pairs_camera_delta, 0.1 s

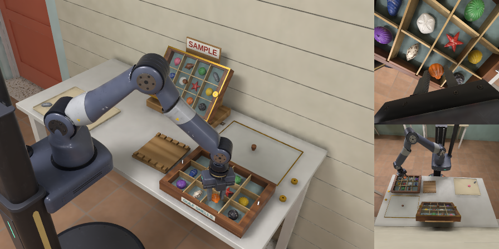R 103 260 1268, -3 79 61, 98 -10 18, 36. Base. Camera 1840, 3 -79 -61

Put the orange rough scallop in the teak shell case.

position x=-1 y=+18 z=+14 rotation rx=+0.0 ry=+0.0 rz=+0.0 grip=-4 | base forward=+0 left=+0 turn_left=+0.0
